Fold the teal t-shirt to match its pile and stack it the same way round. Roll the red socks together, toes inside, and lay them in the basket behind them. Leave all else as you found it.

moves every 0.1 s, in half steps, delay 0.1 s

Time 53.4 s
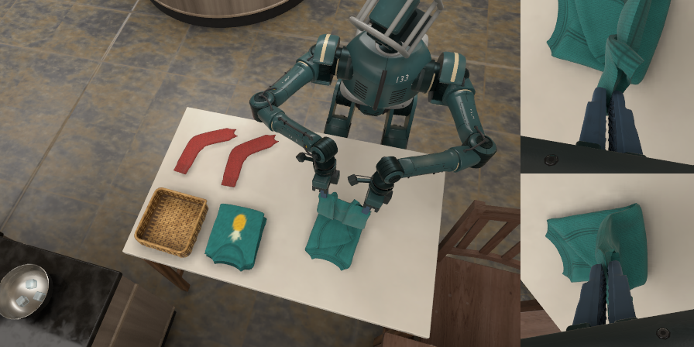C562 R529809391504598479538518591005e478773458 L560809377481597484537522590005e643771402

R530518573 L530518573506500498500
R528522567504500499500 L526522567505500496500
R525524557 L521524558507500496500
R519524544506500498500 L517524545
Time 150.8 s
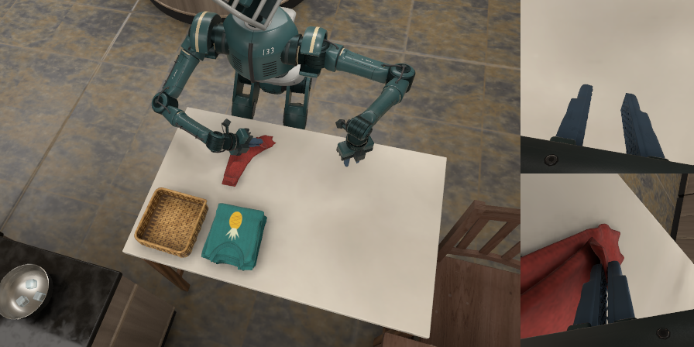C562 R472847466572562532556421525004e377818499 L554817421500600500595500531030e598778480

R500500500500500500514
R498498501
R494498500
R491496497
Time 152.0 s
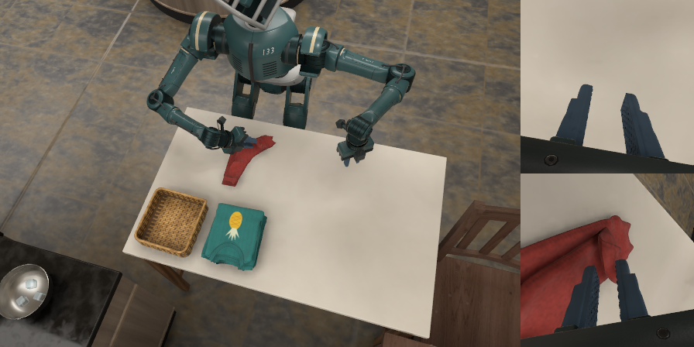C562 R465843462564572528565430529018e374812497 L554817421500600500595500531030e598778480

hold
R500486500495500512518
R502474501488500524500
R510472505484500532500
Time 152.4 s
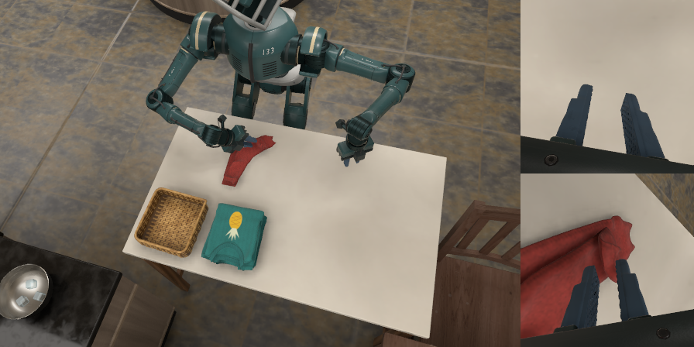C562 R465841462560576526569435531023e374810496 L554817421500600500595500531030e598778480

R517480509486500536500
R524488512486500536500
R529494512483500534500
R534498515483500534500e556450456
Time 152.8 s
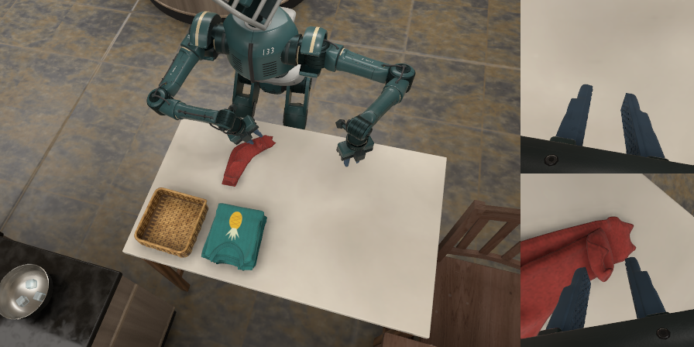C562 R469837464538591517583458537036e380800488 L554817421500600500595500531030e598778480

R536502516485500534500
R536508516485500534500
R534512515485500534500
R531514514487500533500
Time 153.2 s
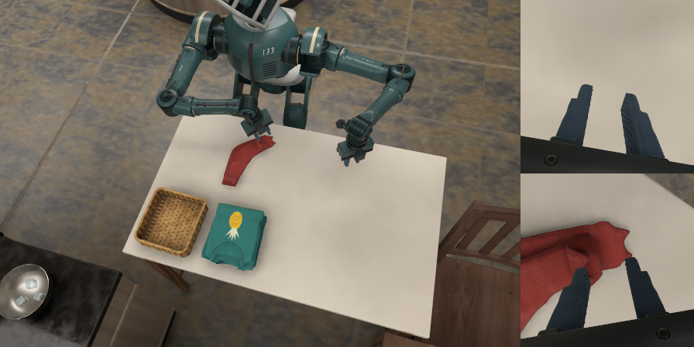C562 R476838468514599506590484540036e393791479 L554817421500600500595500531030e598778480

R526514511488500529500
R514508506491500517500
hold
R500500500
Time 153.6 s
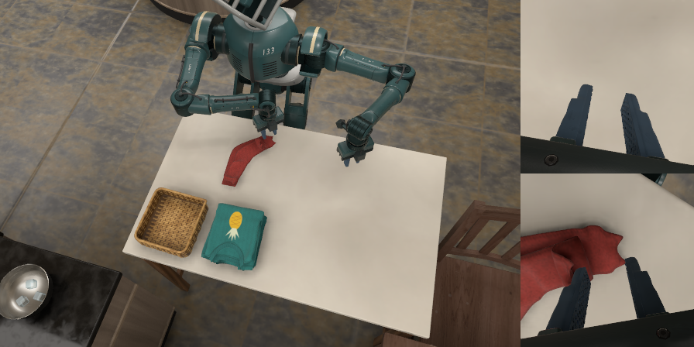C562 R481840470497600498591503541036e407786475 L554817421500600500595500531030e598778480

hold
hold
hold
R500518500502500499494
R500534500501500498500
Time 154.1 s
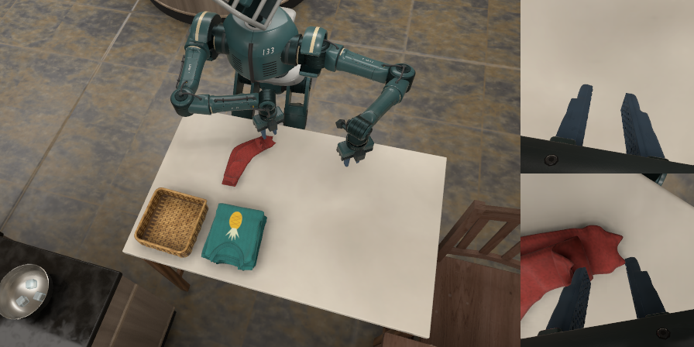C562 R481841470497600498591503541036e407786475 L554817421500600500595500531030e598778481

R498538499501500498500
R498532499501500498500
R499528498501500498500
R500524500501500498500
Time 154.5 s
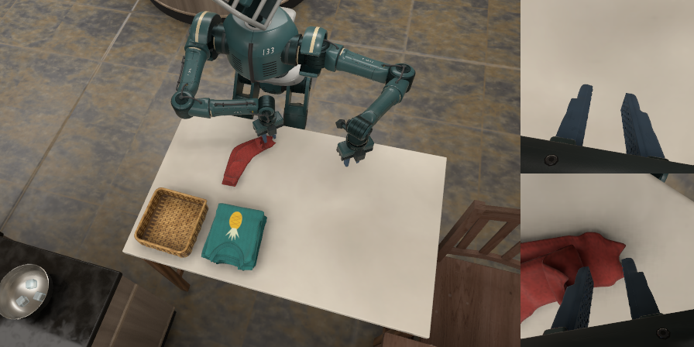C562 R480848469499600499591501541030e406790475 L554817421500600500595500531030e598778480

R500518500
R499514498
R499510498
R500506500
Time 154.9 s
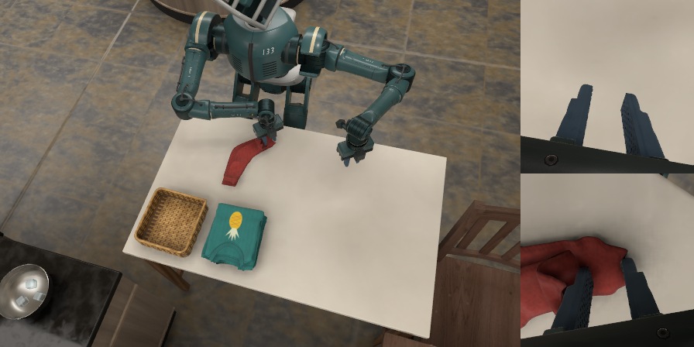C562 R480852469500600500591500541030e406793476 L554817421500600500595500531030e598778480

R500506500
hold
R500506500501500498500
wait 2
R498506499500500500493
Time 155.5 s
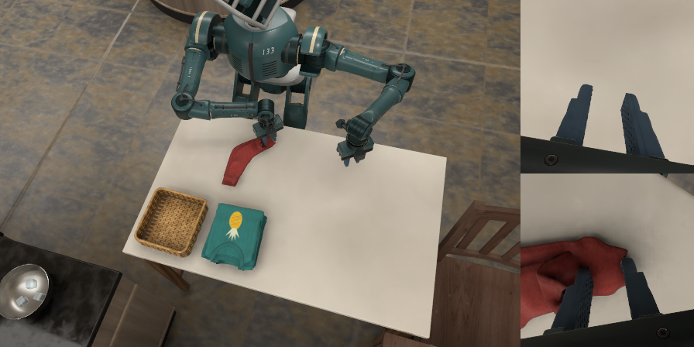C562 R480852469500600500591500541030e406793476 L554817421500600500595500531030e598778480

R495506497
R495504497500500500493
R495502497499500498493
R493502498499500498493
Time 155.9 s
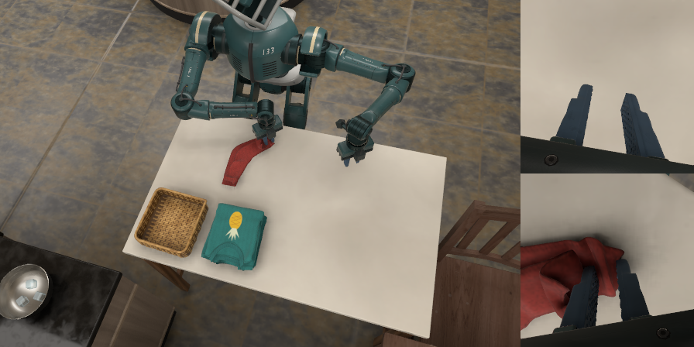C562 R480852469500600500591500541016e405793476 L554817421500600500595500531030e598778480

R493502498500500500494
R496502499502500499496
R498502499502500499497
R500502500500500500497
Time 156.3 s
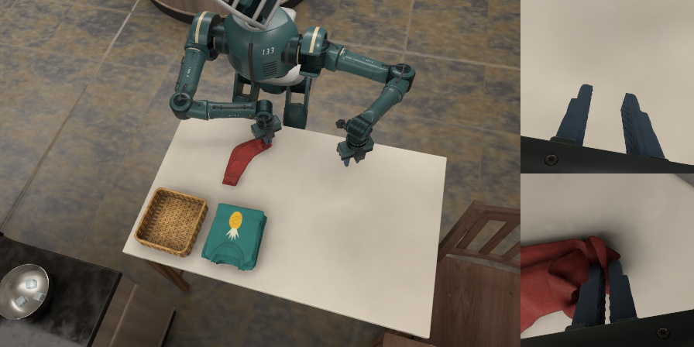C562 R479852468501600500591500541006e404793476 L554817421500600500595500531030e598778480

hold
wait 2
R500502500500500500504
R500498500501500498500
R501488502504500493500
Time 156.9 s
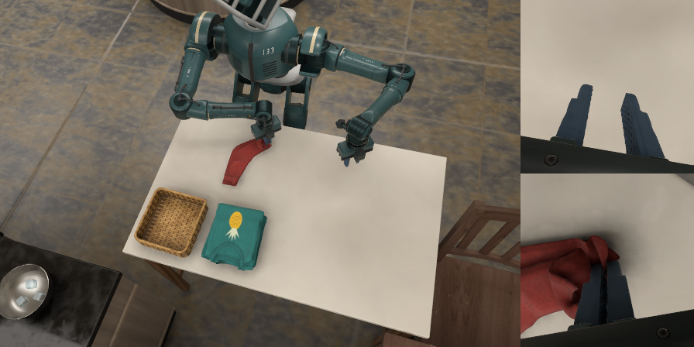C562 R479852468501600500591500541003e404793476 L554817421500600500595500531030e598778481

R501482502508500485500
R500478500510500478500
R498480499511500474500
R495480497512500471500
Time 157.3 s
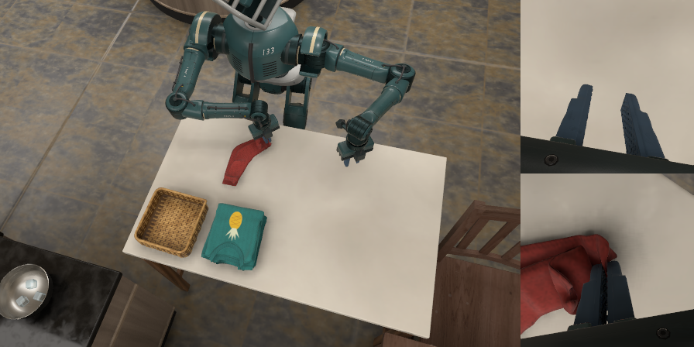C562 R479849468510599505591489540003e399794478 L554817421500600500595500531030e598778480

R493484496514500469500
R488488493514500469500e450522527
R486492494514500469500
R486494494514500471500
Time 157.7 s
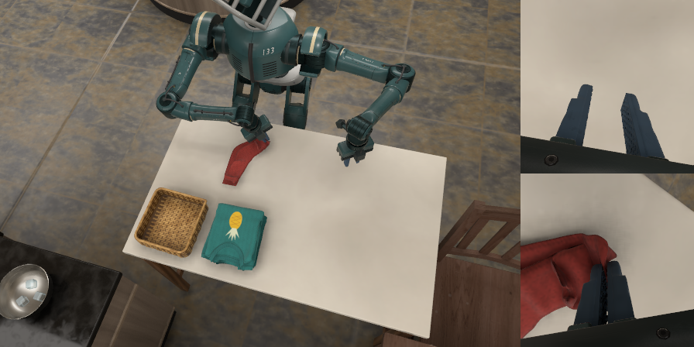C562 R477845468531594514586466538003e388799483 L554817421500600500595500531030e598778481

R486496494514500471500
R485500492512500469500
R485502492512500469500
R488504493513500473500
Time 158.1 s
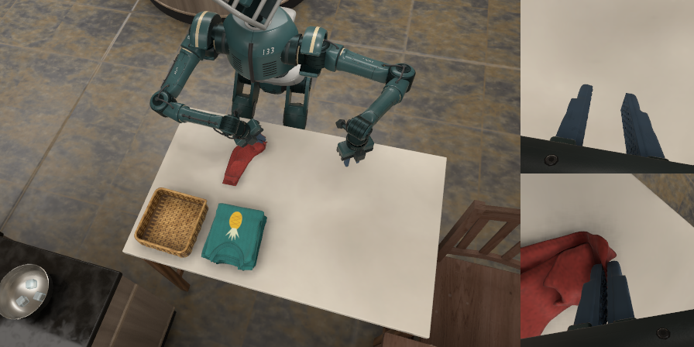C562 R473845466554581523574442533003e379808492 L554817421500600500595500531030e598778481

R488506493512500476500
R488508495510500476500
R491506497510500478500
R493506496509500481500
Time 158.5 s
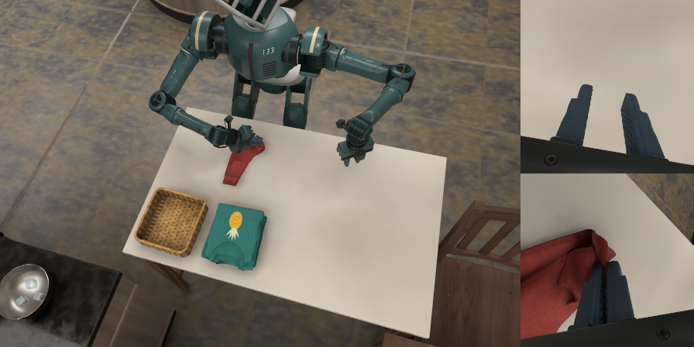C562 R471846465567568529562427528003e376815497 L554817421500600500595500531030e598778481

R494506495507500488500
hold
R500500500499500498500
hold
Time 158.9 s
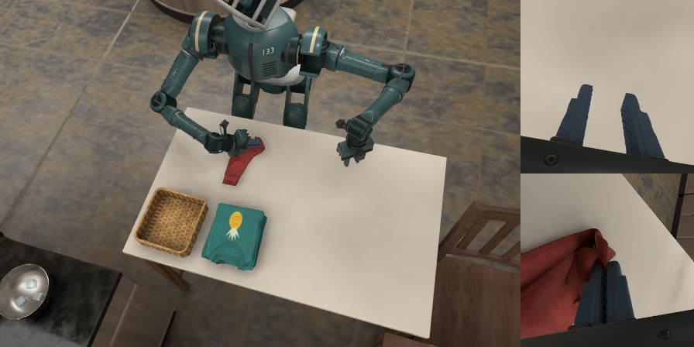C562 R470847464572561532556421525003e376817499 L554817421500600500595500531030e598778481

R500500500500500500500
hold
hold
R500498500495500512535
R498496501490500522500
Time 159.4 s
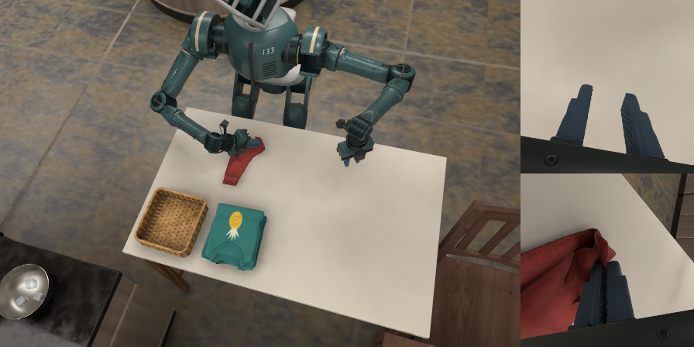C562 R470847464572562532557421525003e376817499 L554817421500600500595500531030e598778481

R498494501488500529500
R498496501487500533500
R500498500486500536500
R502500501483500534500
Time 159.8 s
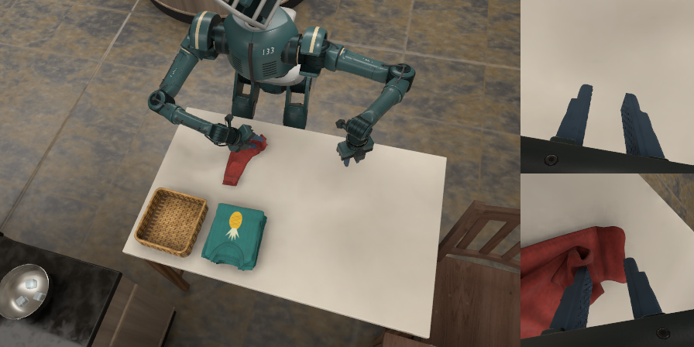C562 R470845464554581524574441533038e378808492 L554817421500600500595500531030e598778480

R500502500483500534500
R500504500485500534500e526454467
R498506501485500534500
R496506499485500534500
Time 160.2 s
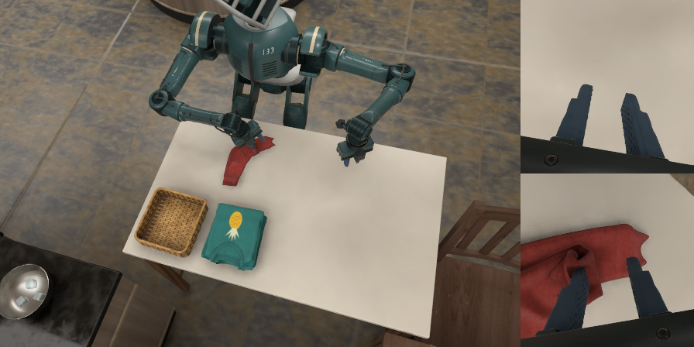C562 R470846464535593515585462538038e381801487 L554817421500600500595500531030e598778481

R490506495485500534500
R483504492486500531500
R476502490489500526500
R474500489491500519500
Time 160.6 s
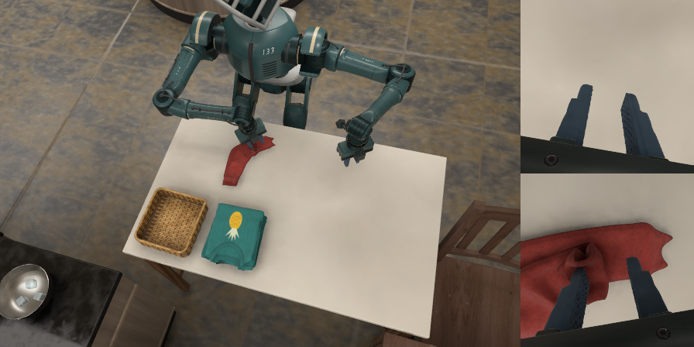C562 R466847463510599504591490541038e389792481 L554817421500600500595500531030e598778480

R473498487494500514500
R478494490494500514500
R488482495494500514500
R501468502494500514500
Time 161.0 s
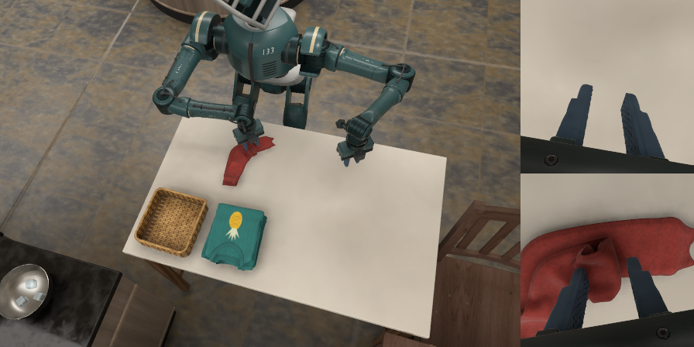C562 R462845461499600499591501541038e390788480 L554817421500600500595500531030e598778481

R517464508494500514500
R529468514492500517500
R536482516493500519500
R534494515493500519500
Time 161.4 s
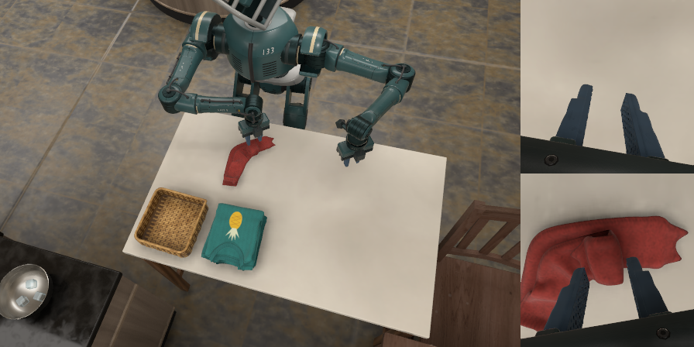C562 R467839463487599494590515540038e400782476 L554817421500600500595500531030e598778480

R522500510495500512500
R507500504497500505500
hold
hold
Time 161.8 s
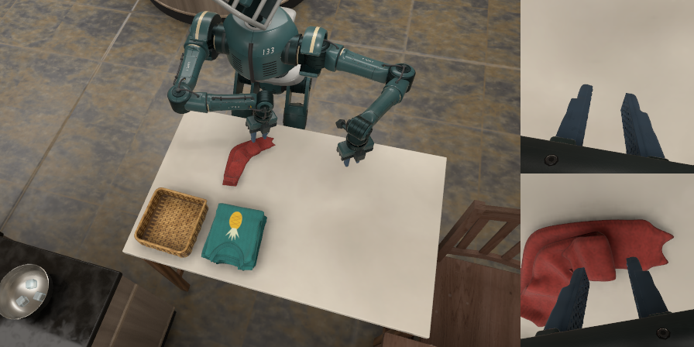C562 R470839465481598491589521540038e405781475 L554817421500600500595500531030e598778481

R520506503503504491493
R538514508508510483500
R547518509509512481500
R542518508507510481500
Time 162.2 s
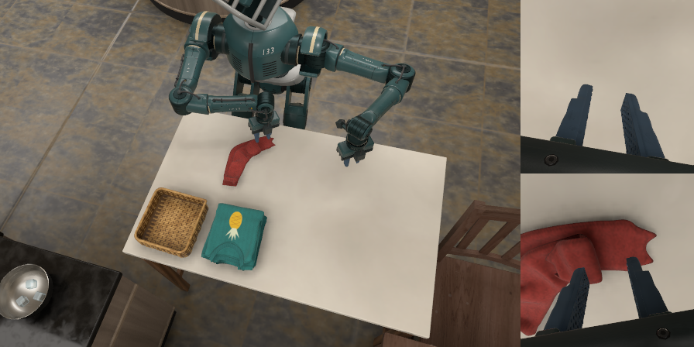C562 R475841466488599496592513536038e406784475 L554817421500600500595500531030e598778480

R529526506504508484500
R511534503503504491496
R502536501502502493500
R502532499
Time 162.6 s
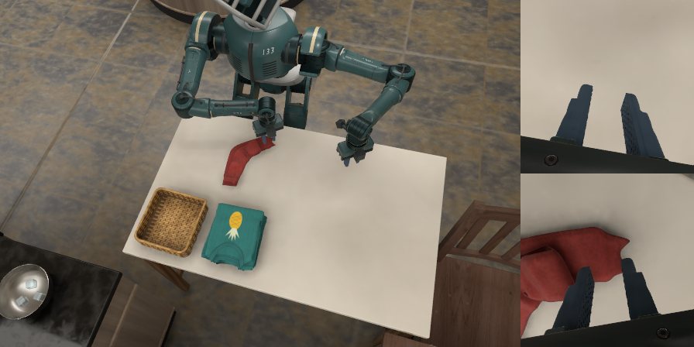C562 R480848467498600499595502532028e406791475 L554817421500600500595500531030e598778480

R501526502501502496500e492506502
R501518502e496504501
R500512500
R500508500
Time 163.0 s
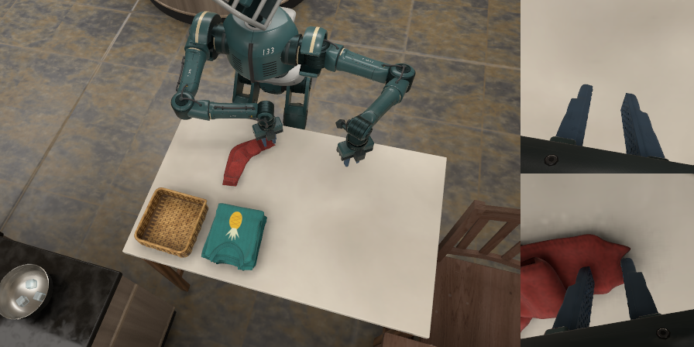C562 R480852467500600500595500531028e406793476 L554817421500600500595500531030e598778480

hold
hold
R498504499502500499493
R496504499
R493504498499500498493
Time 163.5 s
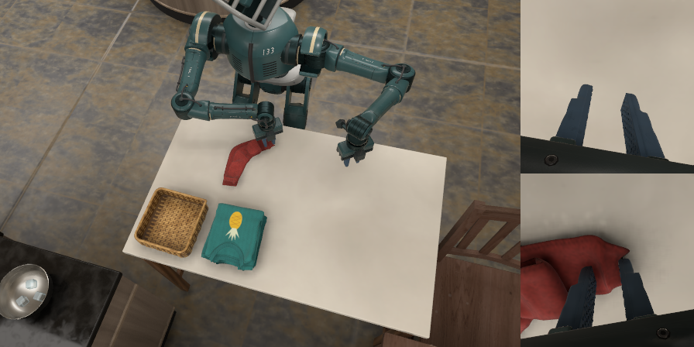C562 R480852467500600500595500531022e406793476 L554817421500600500595500531030e598778480

R493504498500500500493
R493504498500500500493
R493504498500500500495
R494504500500500500497
